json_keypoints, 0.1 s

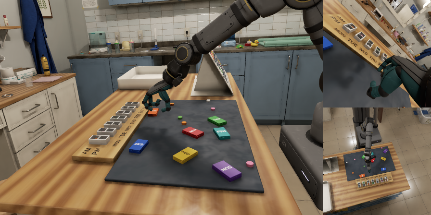R 567 -89 51, 1 0 -100, 97 -23 1, 19, tips 13 17 91, 14 61 92, 5 36 62. Base. Camera 418 627 332, 17 -92 -34, -99 -16 -6
{"arm": {"points": [565.8, -89.3, 171.1, 547.9, -84.4, 50.9, 586.0, -93.3, 51.2], "thumb": [13.4, 17.1, 90.8], "index": [13.7, 61.4, 91.7], "middle": [5.1, 36.2, 62.0]}, "base": [0.0, 0.0, 0.000]}

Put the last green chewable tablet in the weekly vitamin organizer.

{"arm": {"points": [504.2, -127.0, 160.9, 485.8, -121.6, 40.9, 523.3, -132.8, 41.0], "thumb": [13.3, 17.0, 90.8], "index": [13.2, 61.5, 91.6], "middle": [5.1, 36.3, 61.7]}, "base": [0.0, 0.2, 0.000]}
